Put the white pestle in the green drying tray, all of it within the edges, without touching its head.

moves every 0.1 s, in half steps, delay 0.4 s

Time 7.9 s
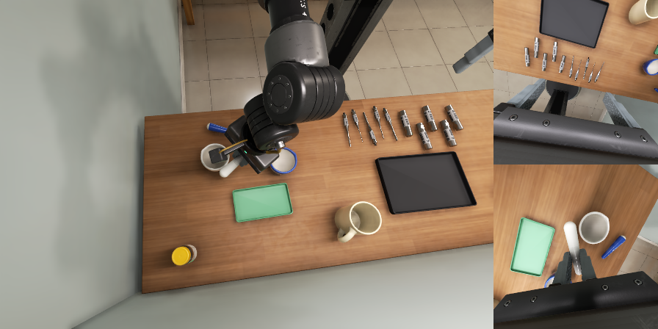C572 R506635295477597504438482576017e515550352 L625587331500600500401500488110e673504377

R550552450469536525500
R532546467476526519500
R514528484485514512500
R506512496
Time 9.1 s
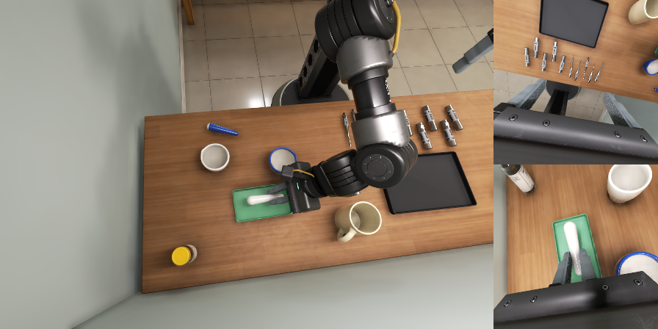C572 R526650276446584492485500599016e550569335 L625587331500600500401500488110e673504377

R500528500
R500516500
hold
hold
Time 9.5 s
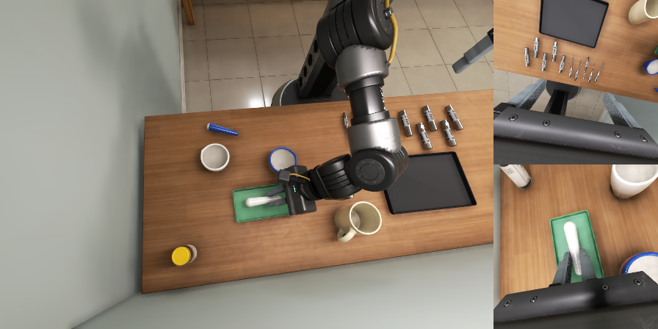C572 R525656275446584492485500599016e552573335 L625587331500600500401500488110e673504377

R500500500
R500500500
hold
R500498500500500500510
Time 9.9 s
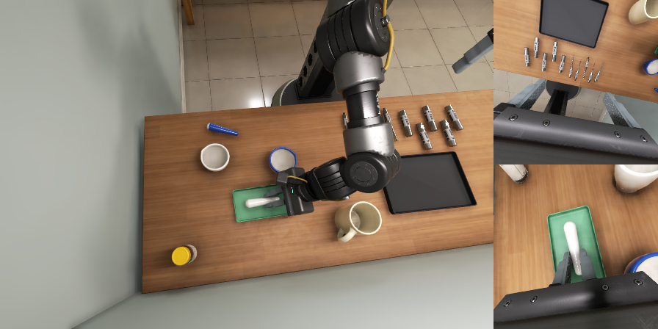C572 R525659275446584491484500599016e553576335 L625587331500600500401500488110e673504377

R500498500500500500507
hold
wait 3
R504486501500500500508
R510462502
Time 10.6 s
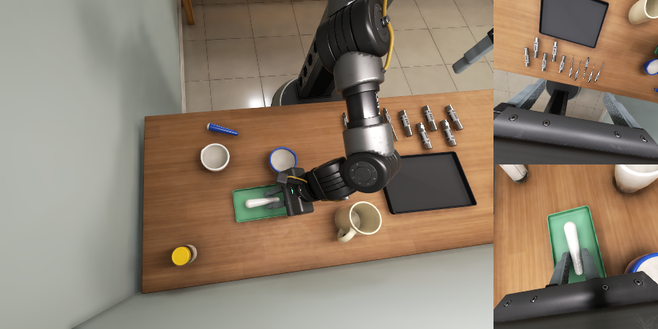C572 R525659275446584491484500599023e553576335 L625587331500600500401500488110e673504377

R520428503500500500523
R530402507
R531392507e502418501
R534392506e514412503
R526418505e518432503
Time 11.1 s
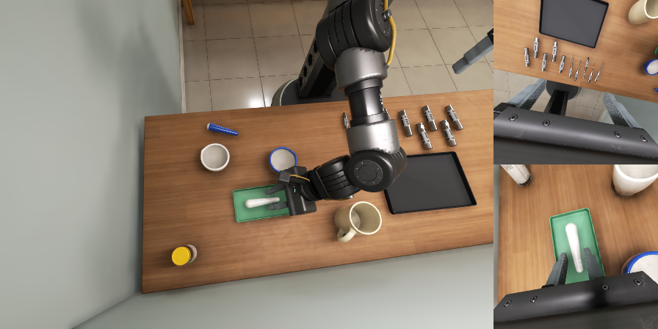C572 R526655275446584491484500599038e552574335 L625587331500600500401500488110e673504377

R514456503
R503490503
hold
hold
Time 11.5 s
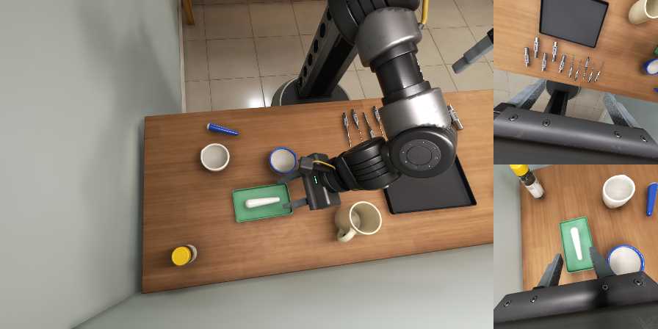C572 R532635276446584491484500599050e552559335 L625587331500600500401500488110e673505377

hold
hold
hold
hold
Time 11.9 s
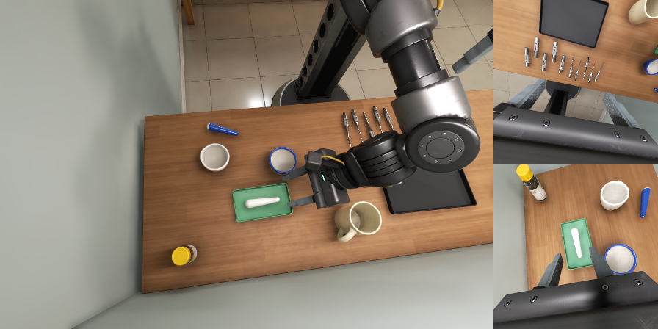C572 R533632276446584492484500599050e553554335 L625587331500600500401500488110e673504377

hold
hold
hold
hold
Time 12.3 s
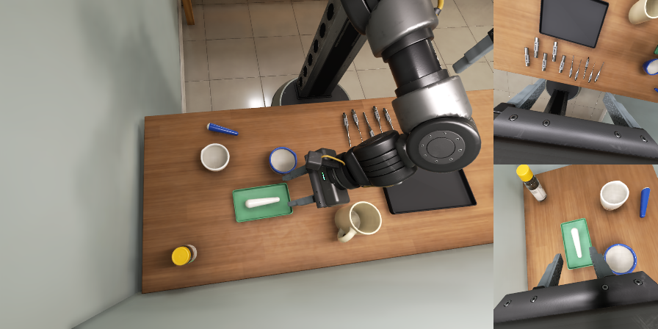C572 R533632276446584492484500599050e553554335 L625587331500600500401500488110e673504377

hold
hold
hold
hold
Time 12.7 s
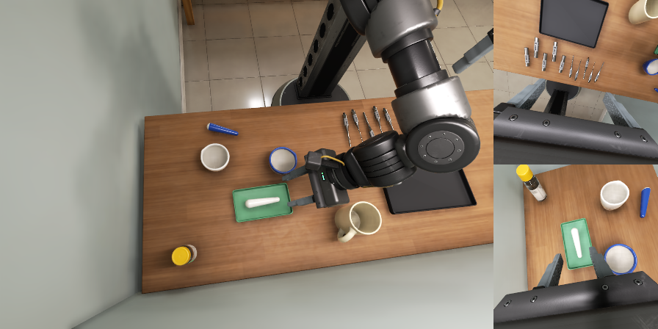C572 R533632276446584492484500599050e553554335 L625587331500600500401500488110e673504377

hold
hold
hold
hold
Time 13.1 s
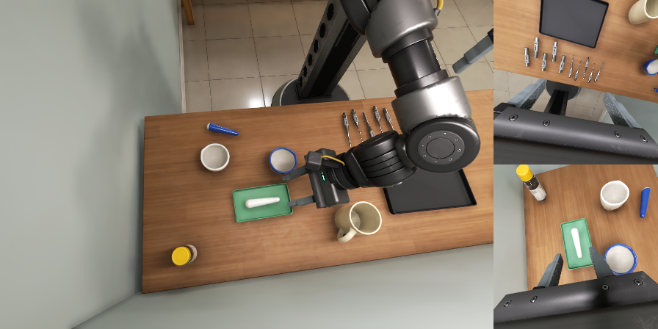C572 R533632276446584492484500599050e553554335 L625587331500600500401500488110e673504377

done
